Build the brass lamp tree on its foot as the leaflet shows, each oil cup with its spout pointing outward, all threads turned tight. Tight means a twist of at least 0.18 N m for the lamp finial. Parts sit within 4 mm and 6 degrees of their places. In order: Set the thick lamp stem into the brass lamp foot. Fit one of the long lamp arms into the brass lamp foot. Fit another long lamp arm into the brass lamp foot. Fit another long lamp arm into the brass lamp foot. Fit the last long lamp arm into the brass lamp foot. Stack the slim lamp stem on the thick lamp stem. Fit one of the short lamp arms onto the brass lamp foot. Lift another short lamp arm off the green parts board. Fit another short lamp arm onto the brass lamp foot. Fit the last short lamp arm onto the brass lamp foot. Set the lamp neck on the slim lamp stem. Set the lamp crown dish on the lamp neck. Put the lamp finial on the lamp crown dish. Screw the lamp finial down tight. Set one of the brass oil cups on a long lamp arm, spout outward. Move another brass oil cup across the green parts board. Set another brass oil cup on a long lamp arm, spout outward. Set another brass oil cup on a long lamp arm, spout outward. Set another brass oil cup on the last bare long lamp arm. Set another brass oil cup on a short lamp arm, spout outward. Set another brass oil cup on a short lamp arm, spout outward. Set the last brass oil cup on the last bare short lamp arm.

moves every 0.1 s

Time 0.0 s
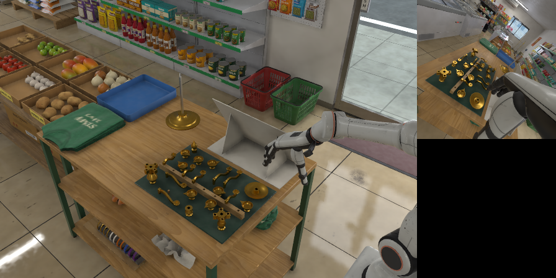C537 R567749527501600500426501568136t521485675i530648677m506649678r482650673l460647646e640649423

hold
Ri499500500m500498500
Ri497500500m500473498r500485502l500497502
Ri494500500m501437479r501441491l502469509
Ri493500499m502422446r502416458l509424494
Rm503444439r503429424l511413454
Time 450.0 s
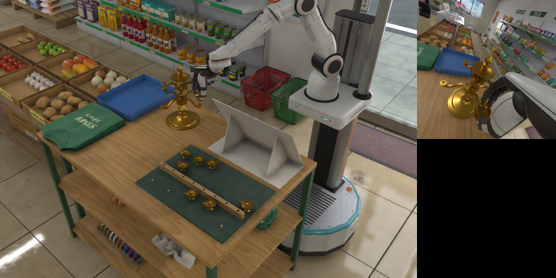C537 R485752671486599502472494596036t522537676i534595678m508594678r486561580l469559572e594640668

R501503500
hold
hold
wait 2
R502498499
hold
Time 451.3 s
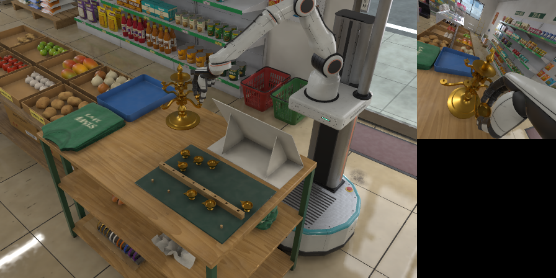C537 R485754670486599504471492596036t522537676i534595678m508594678r486561580l469559572e593641667

R502504501
R501504501
R501504501
R501504500
R502504500
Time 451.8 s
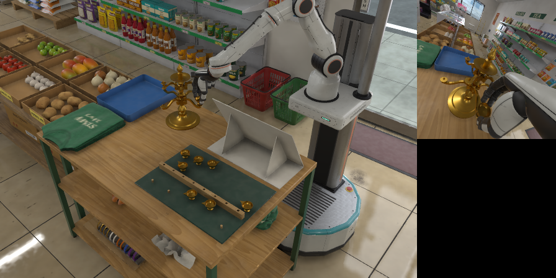C537 R485757670486599504471492595036t522537676i534595678m508594678r486561580l469559572e592641667

R501503501
R501502501
R501501501
hold
R501499500
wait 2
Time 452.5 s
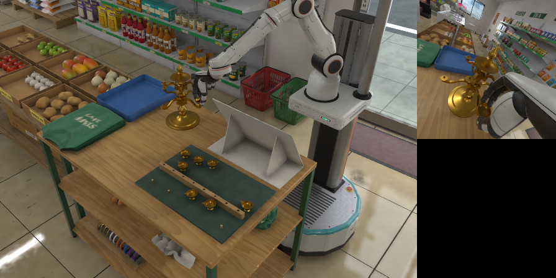C537 R485758670486599504471492595036t522537676i534595678m508594678r486561580l469559572e592642667

hold
Rt501504500i499497500m500499500
Rt499500500i500499500m500499500
Rt500499500i500501500m500501500
R501500501t500498500i500502500m500502500
Rt500498500i500503500m500503500
Rt500497500i500503500m500503500
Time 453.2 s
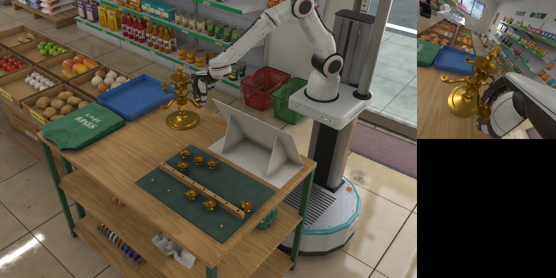C537 R485758671486599504471492595041t521534677i534597678m509597678r486561580l469559572e592642667

R501499500t500494500i500506500m500507500r500497504l501498504
Rt500496500r500498504l500498504
Rm500505500r500497509l501497508
Rm501503500r500500506l500499505
Rr500499504l500500505
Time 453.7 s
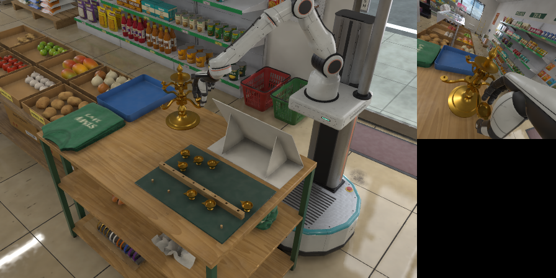C537 R485758670486599504471492595052t521530677i534603678m509604678r486558588l469556580e591642667

Rr500500503l500500502
R501493501r500500503l501500502
R501481501r500500503l501500502
R501472499r500500503l501500502
R500469495500498500500m500499500r500499502
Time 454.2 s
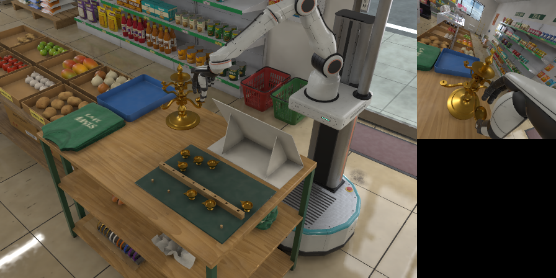C537 R485750670486599504471492595052t521530677i534603678m509605678r486558593l470556584e594640668

R498474489500496500500t500499500i499502500m499500500l500499501
R495483481500494499500r500499501
R493494471500489499500i500501500
R490503461500481499500
R490507458500475498500l501500500
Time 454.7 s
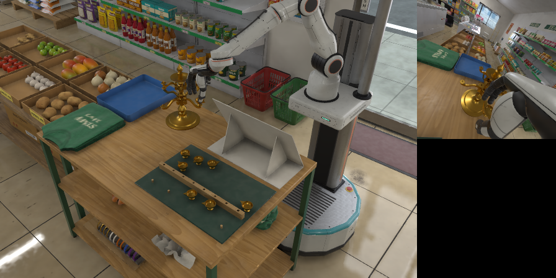C537 R481745655488599501449492586054t521529677i534604678m508605678r486557594l469556584e596639666

R489508458500471498500
R489507459500468499500
R490507460500467499500
R491507459501467500500
R491508459501467500500
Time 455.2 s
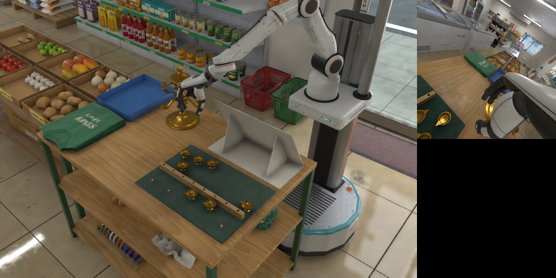C537 R475750632492600499409494542054t521529677i534604678m508605678r486557594l470556584e596640663

R493508459500467500500
R494507459500466500500
R495506462500469500500
R497505467500474500500
R498505472500478501500
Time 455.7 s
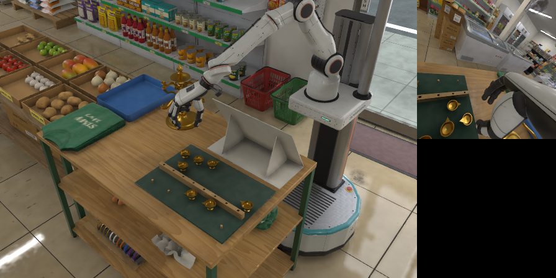C537 R472755611496600500401496487054t521529677i534604678m508605678r486557594l470556584e591644661

R499505473499478501500
R500505475499480501500
R500504476500481501500
R501504476500481501500
R502505475500480501500
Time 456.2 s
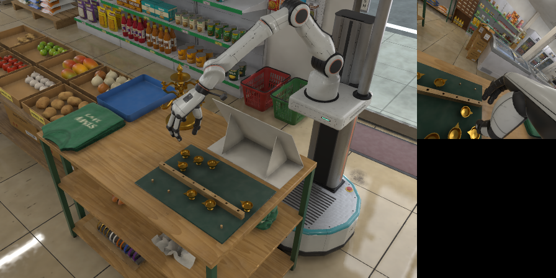C537 R472758597495600501413496451054t521529677i534604678m508605678r486557594l470556584e586648658

R502505475500480501500
R503505474499480501500
R505506471499478501500
R506506468500475501500
R507507465500473501500
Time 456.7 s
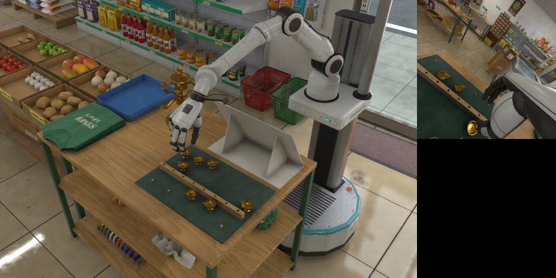C537 R474761581493600501442497419054t521529677i534604678m508605678r486557594l470556584e579655654

R508509462500470502500
R510510459500468502500
R511510457500468502500
R511512457499471502500
R510515461499478501500
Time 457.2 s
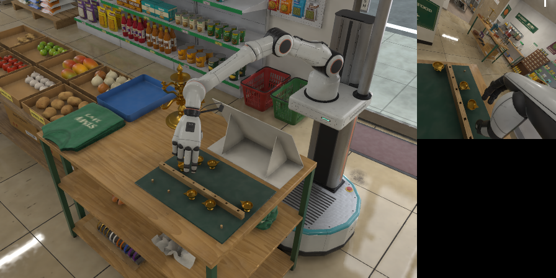C537 R478768558489599499495498400054t521529677i534604678m508605678r486557594l470556584e569674644

R507519468499485501500
R504522476498490501500
R502524484498494500500
R501523492
R499516498
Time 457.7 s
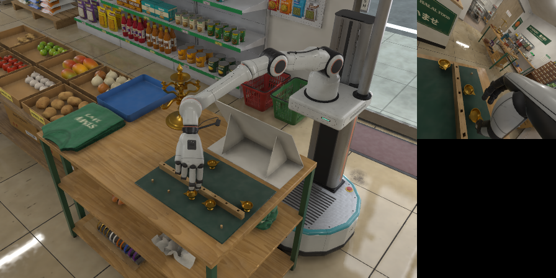C537 R480780548489599497508498400054t521529677i534604678m508605678r486557594l470556584e565693637

R499506500499500500500
hold
hold
R501499501
R501503501t500501500i500499500
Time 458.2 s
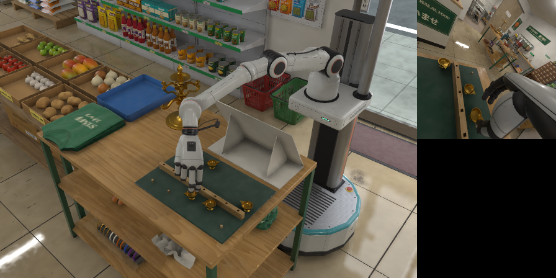C537 R479781548489599496508497400054t521529677i534604678m508605678r486557594l470556584e564695637

R499512500500500501500t501505499i499497499m500498499r500500498l500500499
R498521500t500502500i500497500m500498500r499500500l500500501
R498525500t500502500m500499500l500500501
R499523500t500504500i500498500m500498500r500501498l500500499
R499516500t500499500i500499500m501500500r501500500l501500500
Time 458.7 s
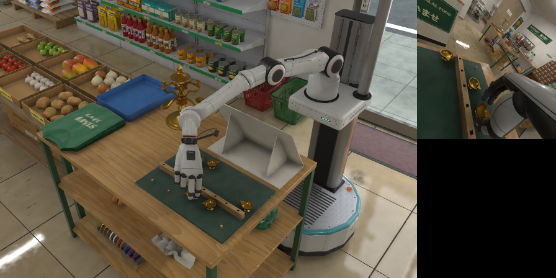C537 R478793548489599497509498400046t521534676i534601678m508603678r486557593l469556584e563703636

R499508500t500503500i500497500m500498500r500500499l501500499
R500503500t500500501i500499500m500499500r500500501l500500501
R501502501t500504500i500495500m500495500
Rt500504500i500495500r500500501
Rt500506500i500495500m500496500
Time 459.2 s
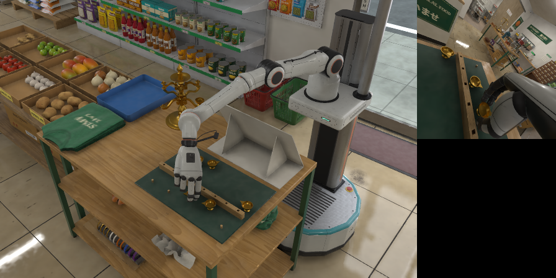C537 R478795547489599496508497400039t521536677i534596678m509598678r486557594l469556585e562706636

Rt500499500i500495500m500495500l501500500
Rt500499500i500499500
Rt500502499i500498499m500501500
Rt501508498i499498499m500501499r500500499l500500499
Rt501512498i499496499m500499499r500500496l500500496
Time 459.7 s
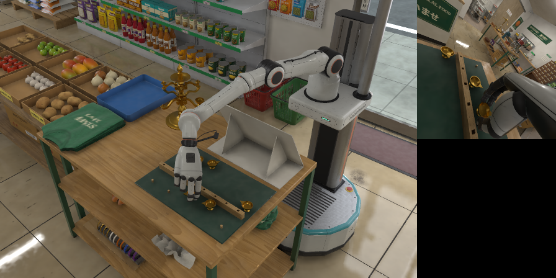C537 R478795547489599496508497400037t521537676i534595678m509597677r486557593l470556584e562706636

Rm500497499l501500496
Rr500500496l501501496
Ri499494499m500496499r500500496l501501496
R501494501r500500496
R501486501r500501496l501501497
